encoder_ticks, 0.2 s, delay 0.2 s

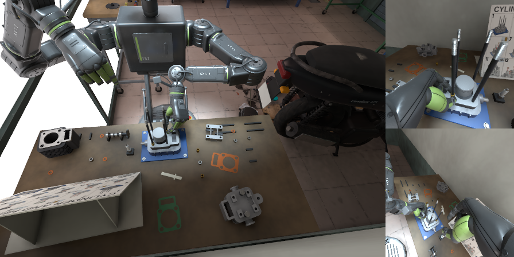R joints 101 37 -49 97 98 -96 35, 430 -102 1141, -14 20 -97, 82 58 1, 11, tips 15 28 124, 16 64 126, 6 43 74, -10 40 66, -21 39 59. L joints 90 35 -96 133 37 -88 143, 443 37 876, 29 -50 -82, -87 -50 0, 2, tips 15 -34 124, 16 -58 126, 7 -45 62, -10 -43 56, -22 -42 50. Torso joints 295. Base. Camera 856 76 1498, -55 9 -83, 11 99 3
3199,2472,1486,3150,3165,951,2449,11,15,28,124,16,64,126,6,43,74,-10,40,66,-21,39,59,3068,2443,961,3562,2463,1042,3676,2,15,-34,124,16,-58,126,7,-45,62,-10,-43,56,-22,-42,50,295,0,0,2048

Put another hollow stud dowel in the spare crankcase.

3199,2472,1486,3150,3165,951,2450,11,15,28,124,15,65,126,6,43,74,-10,40,66,-21,39,59,3068,2443,960,3562,2463,1042,3676,6,15,-32,124,16,-61,125,7,-45,67,-10,-41,58,-21,-41,53,295,0,0,2048
